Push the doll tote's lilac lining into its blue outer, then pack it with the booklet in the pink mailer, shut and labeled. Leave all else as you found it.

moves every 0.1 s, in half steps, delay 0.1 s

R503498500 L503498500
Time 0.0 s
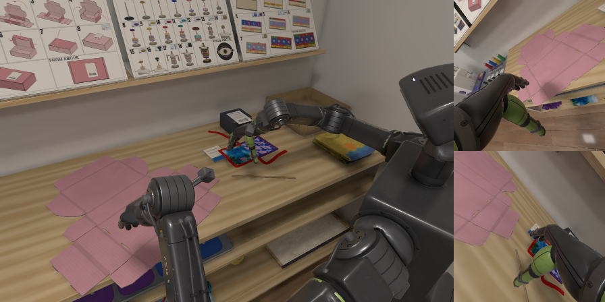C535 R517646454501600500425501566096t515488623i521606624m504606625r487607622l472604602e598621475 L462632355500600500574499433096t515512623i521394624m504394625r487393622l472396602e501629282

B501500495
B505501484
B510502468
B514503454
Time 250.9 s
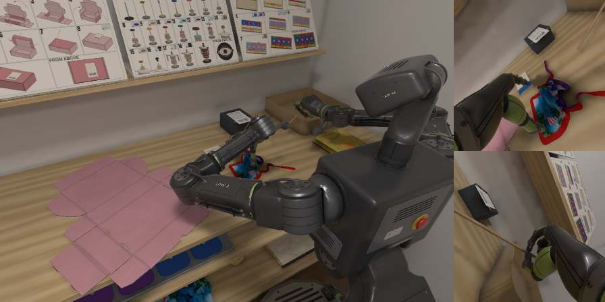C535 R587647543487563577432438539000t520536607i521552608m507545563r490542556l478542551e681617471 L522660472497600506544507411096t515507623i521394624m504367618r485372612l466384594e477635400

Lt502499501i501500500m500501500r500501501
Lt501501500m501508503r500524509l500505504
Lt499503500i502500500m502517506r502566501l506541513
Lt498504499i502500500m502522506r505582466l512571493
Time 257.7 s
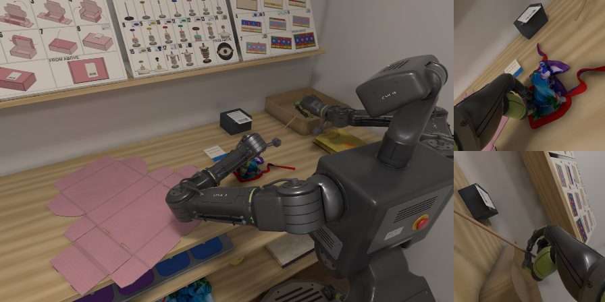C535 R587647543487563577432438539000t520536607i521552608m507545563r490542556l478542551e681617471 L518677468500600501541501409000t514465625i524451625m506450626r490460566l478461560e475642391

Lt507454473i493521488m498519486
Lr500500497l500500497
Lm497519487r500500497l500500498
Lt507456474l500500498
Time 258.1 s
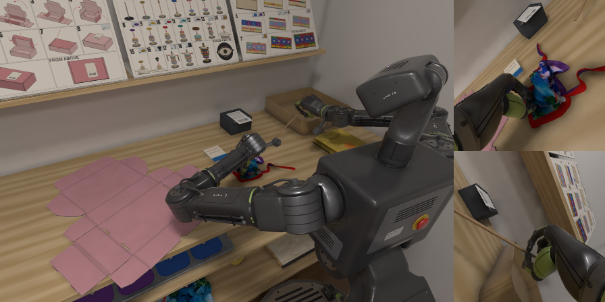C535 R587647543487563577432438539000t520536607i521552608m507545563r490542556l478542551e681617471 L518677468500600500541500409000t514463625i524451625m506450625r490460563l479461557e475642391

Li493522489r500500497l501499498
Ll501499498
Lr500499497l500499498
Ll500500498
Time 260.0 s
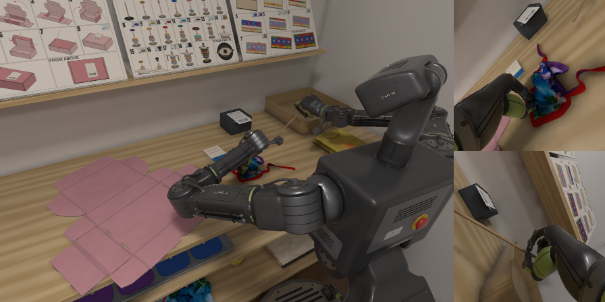C535 R587647543487563577432438539000t520536607i521552608m507545563r490542556l478542551e681617471 L519674468495600498541500409000t514463624i523451625m506450625r490457556l478458551e475641393

L511458504495500512500
L514454504495498512500e516468544
Re498492501 L515452506493498514500e519462547
L516448507493498514500e523454549
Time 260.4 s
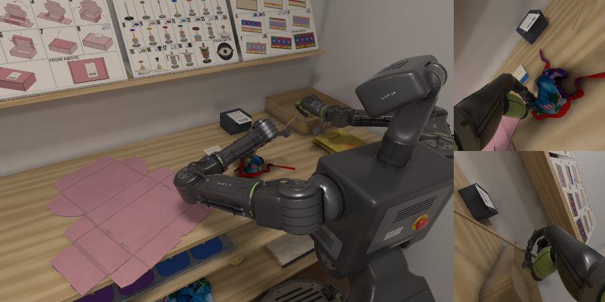C535 R587647543487563577432438539000t520536607i521552608m507545563r490542556l478542551e681617471 L521665469486599494542500409000t514463624i523451625m506450625r490457556l478458551e479636402

L518446509493496511500e519444544
L518446509493496511500e519434541
L518446509493496511500e521434537
L518446509496496511500e527432535
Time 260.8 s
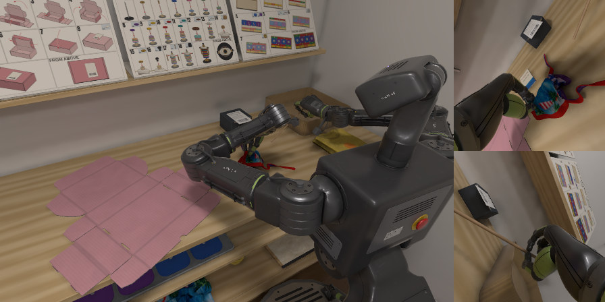C535 R587647543487563577432438539000t520536607i521552608m507545563r490542556l478542551e681616471 L525654471477597488544499410000t514463624i523451625m506450625r490457556l478458551e483624412

L518446509495496512500e527434532
L518446509493496511500e530432527
L518446509495498509500e532432523
L515448508496498511500e531442518
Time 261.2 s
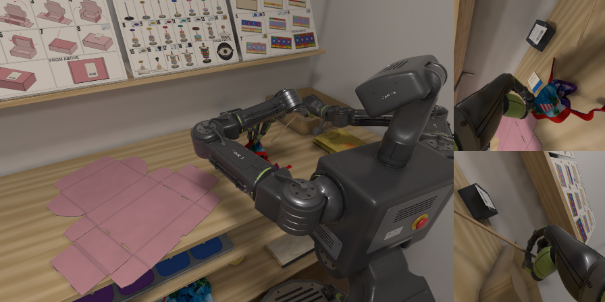C535 R587647543487563577432438540000t520536607i521552608m507545563r490542556l478542551e681616471 L528642474470594483547499412000t514462624i523451625m506450625r490457556l478458551e489609419

L514452507495496509500e535442517
L512466505495496507500e527454511
L508476504498498504500e518470506
L503486500500500503500
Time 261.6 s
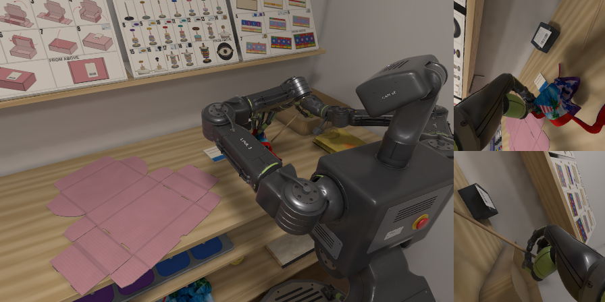C535 R587647543487563577432438539000t520536607i521552608m507545563r490542556l478542551e681616471 L531633475464591479549500413000t514462624i523451625m506450625r490457556l478458551e496597422

L499494498
hold
hold
hold
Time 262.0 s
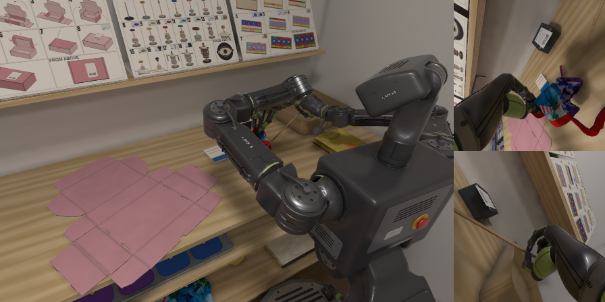C535 R587647543487563577432438539000t520536607i521552608m507545563r490542556l478542551e681616471 L531632476463591479549500413000t514462624i523451625m506450625r490457556l478458551e497595422

hold
hold
hold
hold
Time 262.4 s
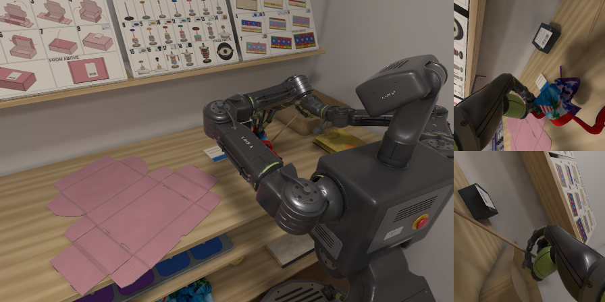C535 R587647543487563577432438539000t520536607i521552608m507545563r490542556l478542551e681616471 L531632476463591479549500413000t514462624i523451625m506450625r490457556l478458551e497595422

hold
hold
hold
hold
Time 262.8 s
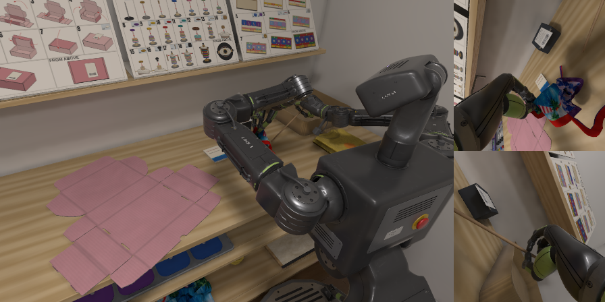C535 R587647543487563577432438539000t520536607i521552608m507545563r490542556l478542551e681616471 L531632476463591479549500413000t514462624i523451625m506450625r490457556l478458551e497595422

hold
hold
hold
hold
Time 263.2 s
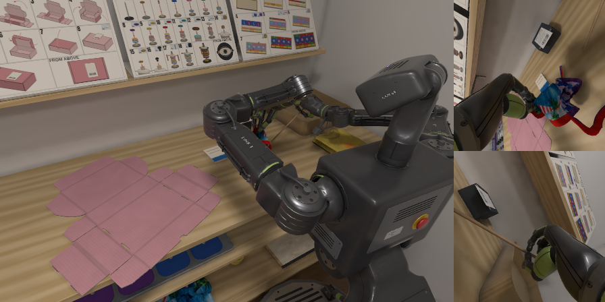C535 R587647543487563577432438539000t520536607i521552608m507545563r490542556l478542551e681616471 L531632476463591479549500413000t514462624i523451625m506450625r490457556l478458551e497595422

hold
hold
hold
hold
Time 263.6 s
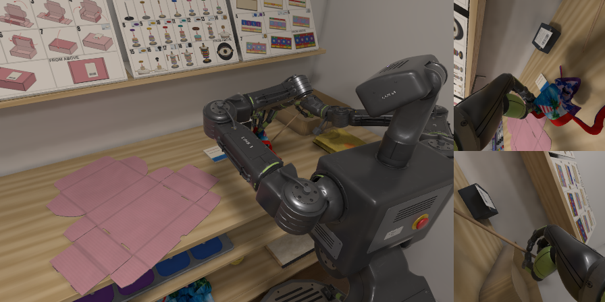C535 R587647543487563577432438539000t520536607i521552608m507545563r490542556l478542551e681616471 L531632476463591479549500413000t514462624i523451625m506450625r490457556l478458551e497595422

hold
hold
hold
hold
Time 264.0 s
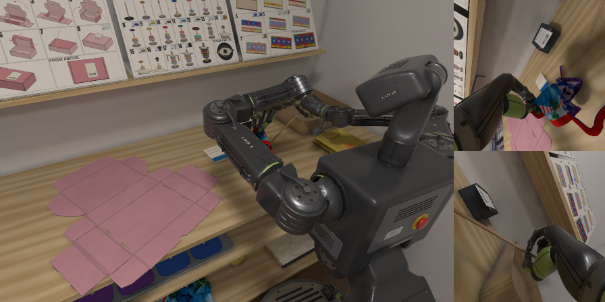C535 R587647543487563577432438539000t520536607i521552608m507545563r490542556l478542551e681616471 L531632476463591479549500413000t514462624i523451625m506450625r490457556l478458551e497595422

hold
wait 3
R502494506 L505498506502498499500e508494504
R506488516 L514498517e521486509
R514482530 L527498532502494496500e536474514
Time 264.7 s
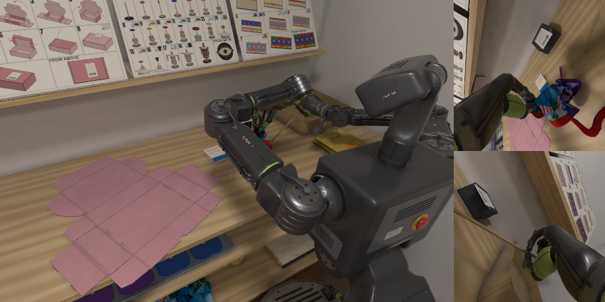C535 R588646545487563577432438539000t520536607i521552608m507545563r490542556l478542551e681616471 L533632478464591479550500413000t514462624i523451625m506450625r490457556l478458551e499594423

R521478540 L536498546505492493500e550466518
R521474547 L541496555505492493500e561464519
R520474546 L539498553505492493500e563478522
R515476537 L530506542506492492500e545500520
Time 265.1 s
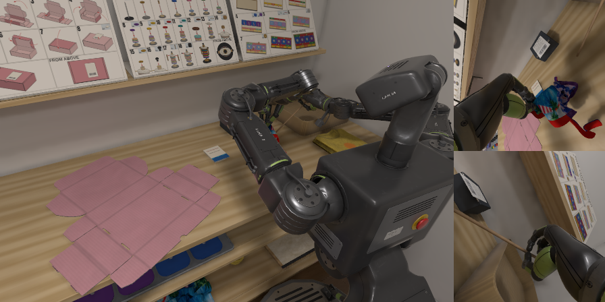C535 R592641555487563577432438540000t520536607i521552608m507545563r490542556l478542551e681613471 L541633489469593479555500417000t514462624i523451625m506449625r490457556l478458551e511587428

R511482525 L519518529508494491500
R505490512 L503532510509496489500
R500494503 L492540496510496487500
R499496498 L484542487508496488500
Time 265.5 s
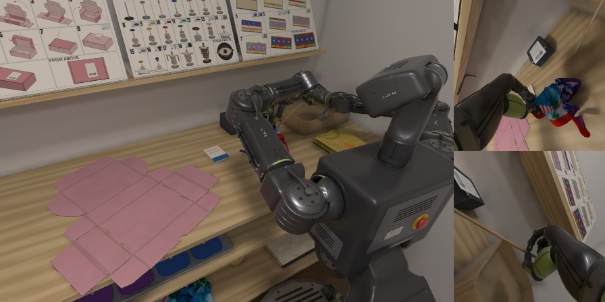C535 R594639559487563577432438539000t520536607i521552608m507545563r490542556l478542551e681612472 L544638493476596483558500419000t514462624i523451625m506450625r490457556l478458551e513590429

L480540483508498491500
L479542481506500492500
L476540478505498493500
L475538477505498493500e462520483
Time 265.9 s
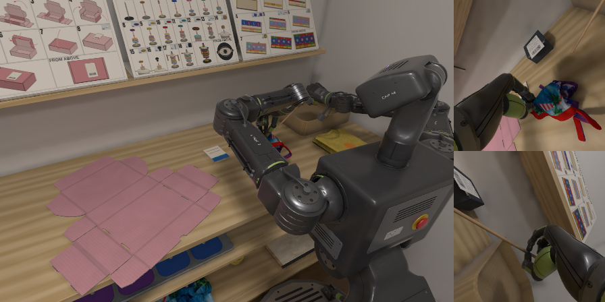C535 R594639559487563577432438539000t520536607i521552608m507545563r490542556l478542551e681612472 L540648490483598488559500420000t514462624i523451625m506450625r490457556l478458551e504596427

L475538479505498493500e463518481
L475538479505498493500e466518481
L474538478505498493500
L474538478505498493500
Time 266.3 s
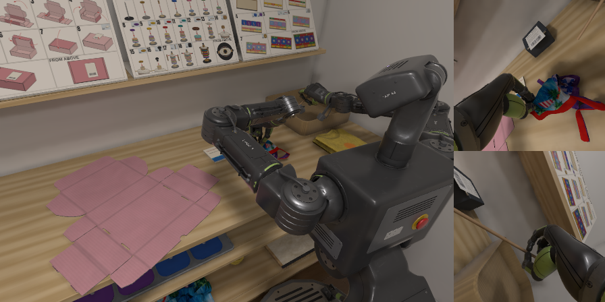C535 R594639559487563577432438539000t520536607i521552608m507545563r490542556l478542551e681612472 L535657486488599491561500420000t514462624i523451625m506450625r490457556l478458551e496600423

L475538479505498493500
L475538479505498493500
L474534478505498493500e468532475
L472530476503498495500e466532471
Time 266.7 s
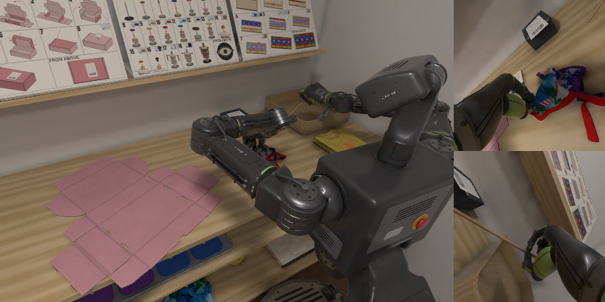C535 R594639559487563577432438539000t520536607i521552608m507545563r490542556l478542551e681612472 L530666482494600495562500421000t514462624i523451625m506450625r490457556l478458551e488606418

L471526475503500495500
L471522478505500496500
L469524476505498496500
L472518476505498496500
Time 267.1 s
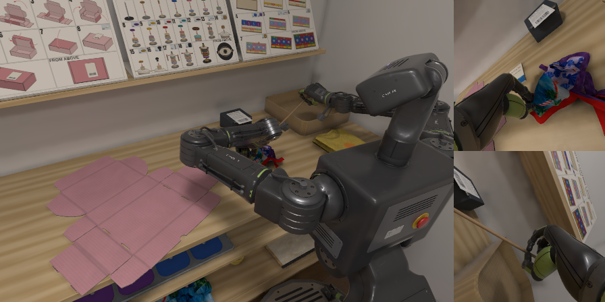C535 R594640559487563577432438540000t520536607i521552608m507545563r490542556l478542551e681612472 L523672477497600498562500422000t514462624i523451625m506450625r490457556l478458551e481612411

L474518478502498496500
L480514483
L488508489502500499500
L493502495
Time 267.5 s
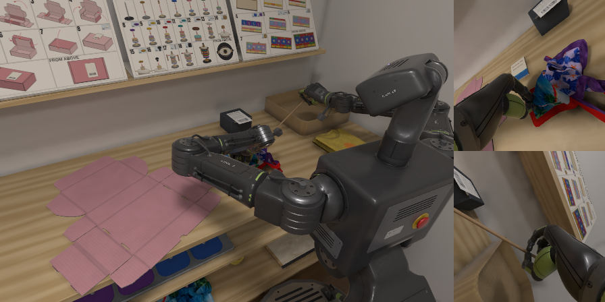C535 R594639559487563577432438539000t520536607i521552608m507545563r490542556l478542551e681612472 L519675473500600499563500422000t514462624i523451625m506450625r490457556l478458551e477614405

L497500497
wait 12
Lt506462480i495517492m498515490r500500501l500500501
Lt503485493i499499498m499499497r500501502l500500503
Lt501511499i502480500m500482500r500502505l501502507
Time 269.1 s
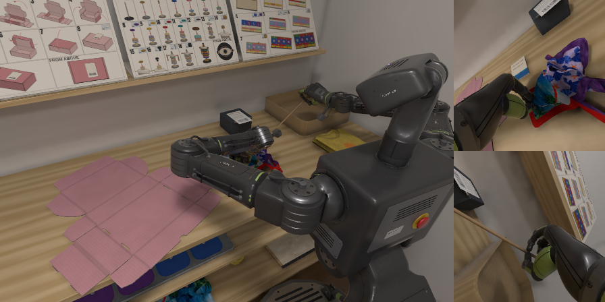C535 R594639559487563577432438539000t520536607i521552608m507545563r490542556l478542551e681612472 L518676473500600500563500422000t514462624i523451625m506449625r490457556l478458551e476615404

Lt501519501i501476500m500479501r500502508l501502504
Lt501524501i500477499m500479501l500501502
Lt500512501i499490500m500490501r500500504l500500502
Lm500497500r500500502
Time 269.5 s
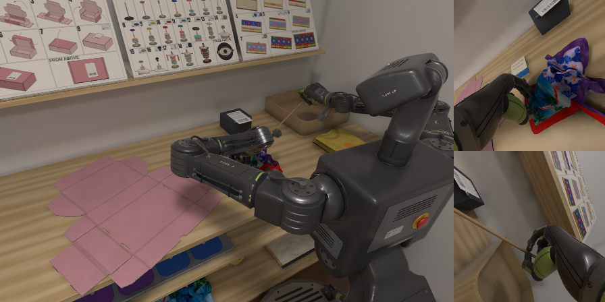C535 R594639559487563577432438539000t520536607i521552608m507545563r490542556l478542551e681612472 L518676473500600500563500422035t515478624i524428625m506428625r490460564l479460556e476615404

Lt500499500m500501500
Li500501500r500500501l500500501
hold
Ll500501501
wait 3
L499494498
L499488498
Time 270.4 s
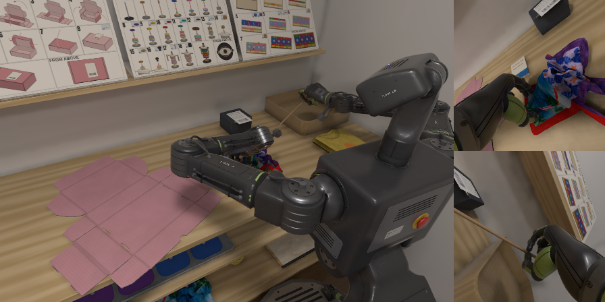C535 R594639559487563577432438539000t520536607i521552608m507545563r490542556l478542551e681612472 L518676473500600500563500422040t515481624i524425625m506425625r490460566l478461559e476615404

L499478496
L499470496
Re500500503 L505462493e500476500
L514458491e504472505
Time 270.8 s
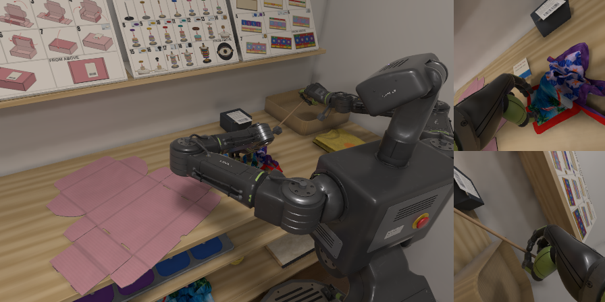C535 R594639559487563577432438539000t520536607i521552608m507545563r490542556l478542551e681612472 L518671473500600500563500422040t515481624i524425625m506425625r490460566l478461559e476611404

L521454490
L527452488
L522460489
L516472491
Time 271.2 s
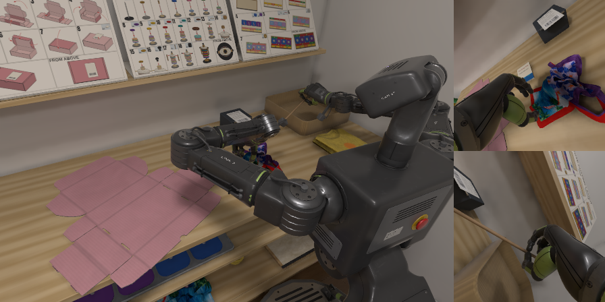C535 R594639559487563577432438539000t520536607i521552608m507545563r490542556l478542551e681612472 L522662471500600500563500422040t515481624i524425625m506425625r490460566l478461559e477607405

L509484495
L503492497
hold
hold
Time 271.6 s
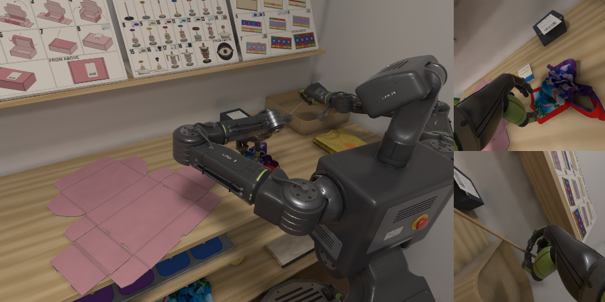C535 R594639559487563577432438539000t520536607i521552608m507545563r490542556l478542551e681612472 L525658470500600500563500422040t515481624i524425625m506425625r490460566l478461559e478606406

hold
L504498507
L509494516
L516490531
